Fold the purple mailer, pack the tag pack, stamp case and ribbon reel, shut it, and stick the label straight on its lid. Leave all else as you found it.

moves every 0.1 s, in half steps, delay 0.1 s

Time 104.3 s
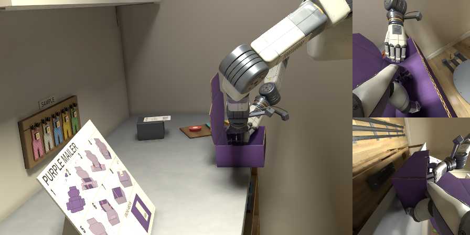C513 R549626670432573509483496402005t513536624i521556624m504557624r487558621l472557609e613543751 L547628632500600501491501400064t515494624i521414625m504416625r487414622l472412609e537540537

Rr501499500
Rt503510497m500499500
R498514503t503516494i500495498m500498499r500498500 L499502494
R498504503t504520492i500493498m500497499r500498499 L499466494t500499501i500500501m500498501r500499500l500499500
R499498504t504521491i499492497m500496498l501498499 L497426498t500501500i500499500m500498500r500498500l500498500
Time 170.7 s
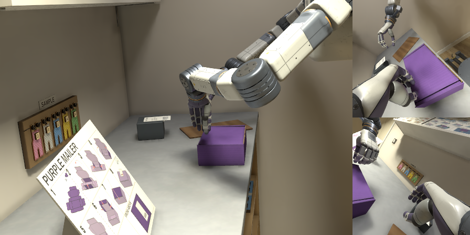C513 R515593709452584473425445463034t515522625i521572626m504571625r488572621l472574609e621528759 L517601629502600500486500401018t515470624i521436625m504437625r488436621l473434609e544548532

R446520575496518535500
R452532554495522534500
R458546533492526531500
R464556515491530528500
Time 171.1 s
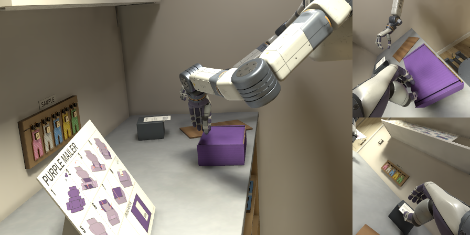C513 R504596725431569477436428473034t515522625i521572626m504571625r488572621l472574609e619538755 L517602629502600500486500401018t515470624i521436625m504437625r488436621l473434609e544548532

R468558503490534523500
R471554498492534517500
R475546496495530514500
R481538496496526512500
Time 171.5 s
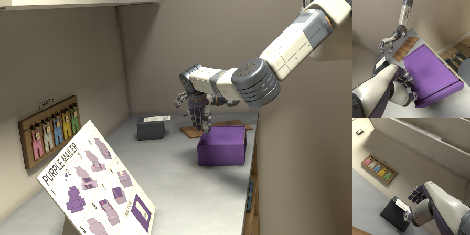C513 R496606727418556489445417490034t515522625i521572626m504571625r488572621l472574609e617556744 L517602629502600500486500401018t515470624i521436625m504437625r488436621l473434609e544548532

R485528496496520509500
R491520496496514505500
hold
R498502499
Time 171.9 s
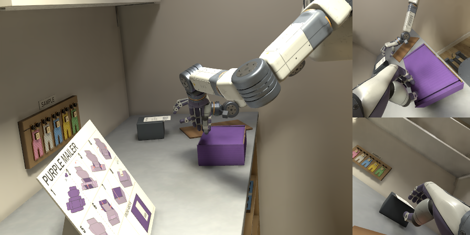C513 R493612727414550500450414500034t515522625i521572626m504571625r488572621l472574609e614565735 L517602629502600500486500401018t515470624i521436625m504437625r488436621l473434609e544548532

hold
hold
hold
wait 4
R478498499
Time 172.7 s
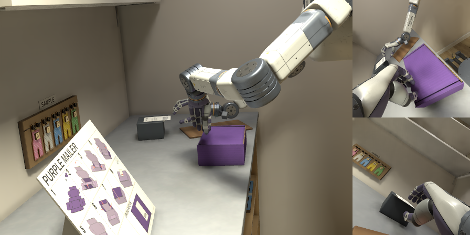C513 R493612727414550501450414501034t515522625i521572626m504571625r488572621l472574609e614565734 L517602629502600500486500401018t515470624i521436625m504437625r488436621l473434609e544548532

R457498498
R448498499
R458500499
R470500500
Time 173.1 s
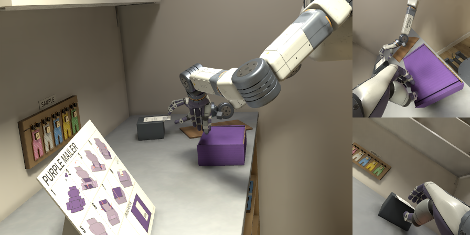C513 R486612727413550500450413501034t515522625i521572626m504571625r488572621l472574609e608566732 L517602629502600499486500401018t515470624i521436625m504437625r488436621l473434609e544548532

R480500500
R489500502
hold
hold
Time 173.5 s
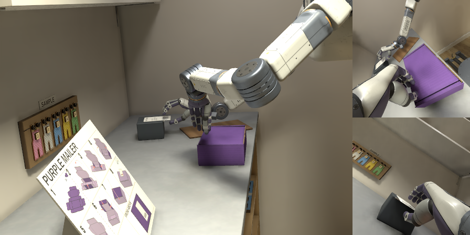C513 R482612727413550500450413501034t515522625i521572626m504571625r488572621l472574609e604566730 L517601629502600499486500401018t515470624i521436625m504437625r488436621l473434609e544548532

Rt500506500i500494500m500495500r500496500l500495500
hold
Rt500506500i500493500m500495500r500495500l500495500
Rt500505500i500493500m500495500r500496500l500495500
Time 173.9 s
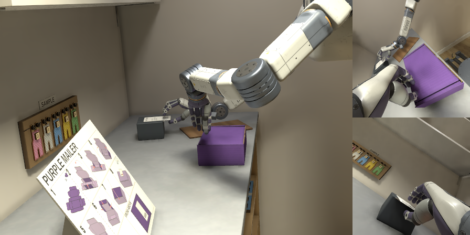C513 R482612727414550500450414501026t515527625i521567626m504567625r488569621l472570609e604566730 L517602629502600500486500401018t515470624i521436625m504437625r488436621l473434609e544548532

Rt500504500i500493500m500495500r500496500l500495500
Rt500504500i500493500m500495500r500496500l500495500
Rt500505500i500493499m500495500r500496500l500495500
Rt500505500i500493499m500495500r500496500l500495500
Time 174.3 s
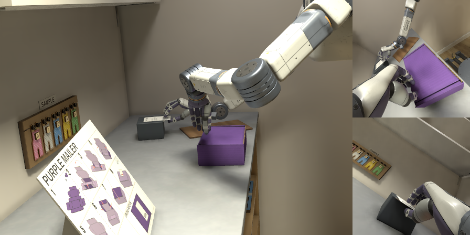C513 R482612727414550500450414501013t515532625i521559626m504561625r488564621l472564609e604566730 L517602629502600500486500401018t515470624i521436625m504437625r488436621l473434609e544548532

Rt500505500i500494500m500495500r500496500l500495500
Rt500505500m500495500r500495500l500495500
Rt500501500i500500499m500495500r500495500l500495500
Rt500504499i500495499m500500499r500491500l500492500
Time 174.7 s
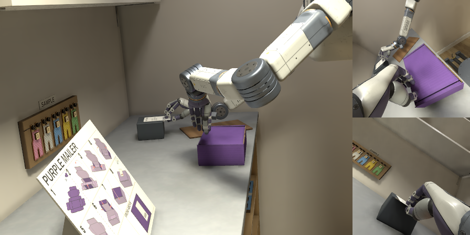C513 R482612727413550500450413501003t515536625i521553626m504555625r488558621l472557609e604566730 L517601629502600500486500401018t515470624i521436625m504437625r488436621l473434609e544548532

Rt500509497i500493498m500500499r500490500l500493500
Rt501515495i499491497m500498499r500493500
Rt501516494i499490496m500497499r500498499
Ri499489496r501496498
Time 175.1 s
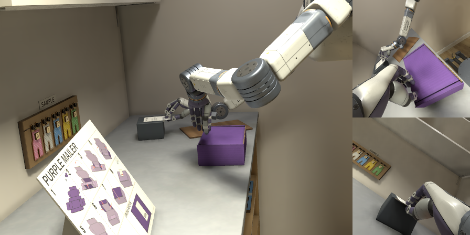C513 R482611727413550501450413501000t515538625i521552626m504553625r487550623l472549609e604566730 L517601629502600500486500401018t515470624i521436625m504437625r488436621l473434609e544548532

hold
hold
R511498498e512496511
R524490498e528494519
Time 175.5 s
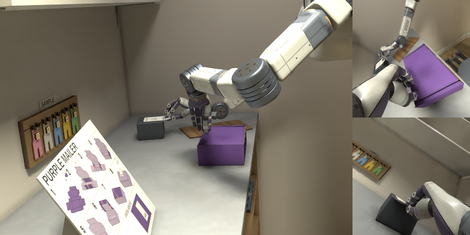C513 R482611727413550501450413500000t515539624i522551626m504553624r487550622l472549609e604566730 L517601629502600500486500401018t515470624i521436625m504437625r488436621l473434609e544548532

R534486498e540494523
R538480499e543494522
R530474500
R524474501
